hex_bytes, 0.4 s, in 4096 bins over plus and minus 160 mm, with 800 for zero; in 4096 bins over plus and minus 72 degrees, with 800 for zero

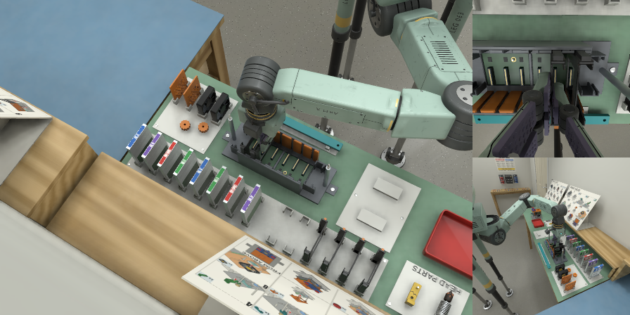R -28 1053 488, 0 100 0, -86 0 51, 1. Base. Camera 1146, -8 92 39, 100 9 0

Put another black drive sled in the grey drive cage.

7FC7FE80C7FF8077FFE88800800800
